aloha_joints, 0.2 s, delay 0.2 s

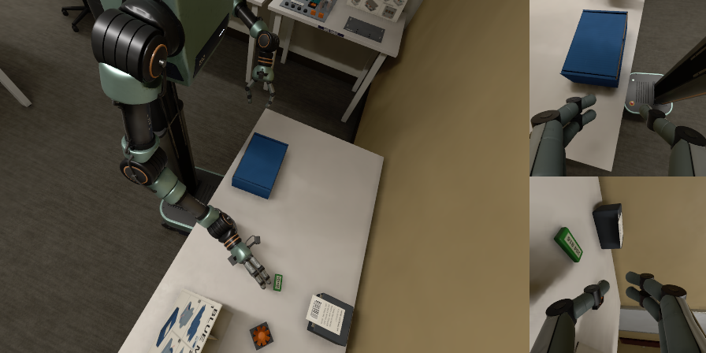R joints -11 12 63 -120 -38 145, 460 -457 886, 84 -53 -13, 11 -7 99, 22, tips 0 -20 145, 12 19 147, -12 19 146. L joints -45 49 131 62 -58 21, 228 223 977, 10 -53 -84, -100 -5 -8, 59, tips 0 39 145, 12 -38 147, -12 -38 146. Torso joints 892. Base. Camera 377 -583 1753, -2 51 -86, 95 28 14
[-0.782, 0.854, 2.289, 1.074, -1.014, 0.368, 0.47, 0.000, 0.039, 0.145, 0.012, -0.038, 0.147, -0.012, -0.038, 0.146, -0.197, 0.205, 1.105, -2.101, -0.655, 2.538, 0.17, 0.000, -0.020, 0.145, 0.012, 0.019, 0.147, -0.012, 0.019, 0.146, 0.892, 0.000, 0.000, 0.000]

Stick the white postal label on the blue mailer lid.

[-0.804, 0.893, 2.287, 1.093, -0.969, 0.371, 0.47, 0.000, 0.039, 0.145, 0.012, -0.038, 0.147, -0.012, -0.038, 0.146, -0.209, 0.202, 1.126, -2.094, -0.657, 2.523, 0.17, 0.000, -0.020, 0.146, 0.012, 0.019, 0.147, -0.012, 0.019, 0.147, 0.892, 0.062, -0.052, 0.072]
